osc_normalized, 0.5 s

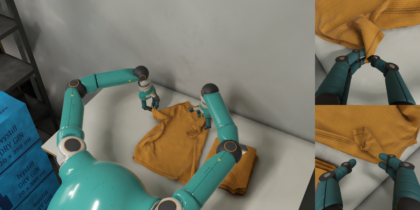R 658 -15 86, 13 17 -98, 64 74 22, 53, tips 0 -35 144, 12 34 147, -12 34 147. L 605 252 63, 12 -11 -99, -96 22 -14, 0, tips 0 5 146, 12 -7 146, -12 -6 148. Camera -362 -589 1327, 55 46 -70, 60 -80 -5

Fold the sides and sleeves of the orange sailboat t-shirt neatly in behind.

[-0.022, 0.084, -0.020, -0.137, -0.099, 0.524, 0.21, 0.000, 0.004, 0.006, 0.000, -0.007, 0.001, 0.000, -0.009, 0.001, 0.000, 0.000, 0.000, 0.000, 0.000, 0.000, 1.00, 0.000, 0.000, 0.000, 0.000, 0.000, 0.000, 0.000, 0.000, 0.000]
